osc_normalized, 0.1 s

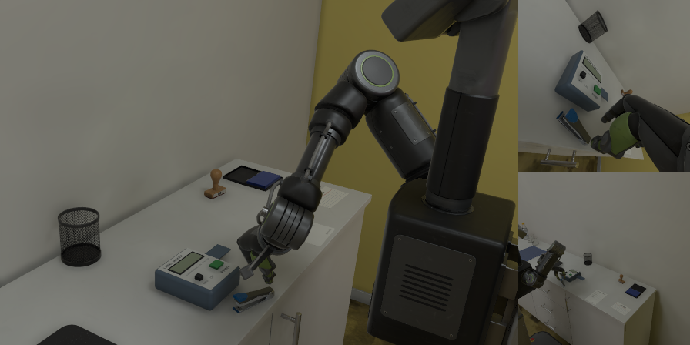R 354 -58 872, -9 -34 -93, 89 -45 8, 19, tips 16 27 114, 18 74 113, 6 50 71, -12 46 64, -26 44 58. Camera -23 726 1425, 42 -83 -38, -88 -48 7

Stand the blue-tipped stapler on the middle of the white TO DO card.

[0.006, 0.020, -0.056, 0.000, -0.003, 0.010, 0.78, 0.000, 0.000, 0.000, 0.000, 0.000, 0.000, 0.000, 0.000, 0.000, 0.000, 0.000, 0.000, 0.000, 0.000, 0.000]
